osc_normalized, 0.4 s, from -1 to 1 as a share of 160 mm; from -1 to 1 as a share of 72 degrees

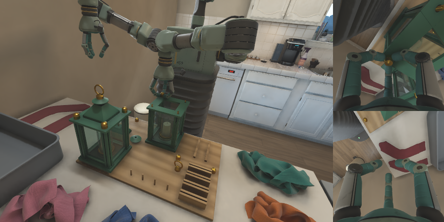R 370 -371 360, 0 0 -100, 55 -83 0, 34, tips 0 -25 146, 22 13 146, -22 13 146. L 307 -56 208, 0 0 -100, 36 93 0, 18, tips 0 17 134, 14 -8 133, -15 -9 134. Base. Camera 963 185 530, -83 -27 -50, -36 93 9

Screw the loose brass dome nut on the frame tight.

[0.000, 0.000, 0.000, 0.000, 0.000, 0.000, 0.51, 0.000, 0.000, 0.000, 0.000, 0.000, 0.000, 0.000, 0.000, 0.000, -0.004, -0.004, -0.003, -0.002, -0.004, -0.284, 0.98, 0.000, -0.014, -0.018, -0.023, 0.013, -0.023, 0.031, 0.016, -0.023, 0.000, 0.000, 0.000]
